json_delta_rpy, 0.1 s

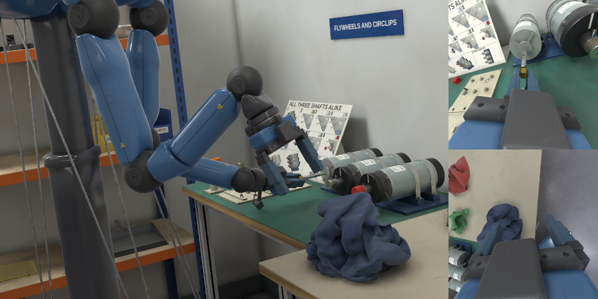R 506 -306 260, 43 -9 -90, -65 -72 -24, 94. L 450 417 74, 72 66 -22, 50 -71 -50, 16. Camera 595 -1547 562, -19 97 -18, 98 17 -11

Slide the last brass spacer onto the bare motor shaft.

{"left": {"position": {"x": 0.2, "y": -0.1, "z": 0.6}, "rotation": {"roll": 1.6, "pitch": 1.2, "yaw": 0.0}, "grip": 0.00}}
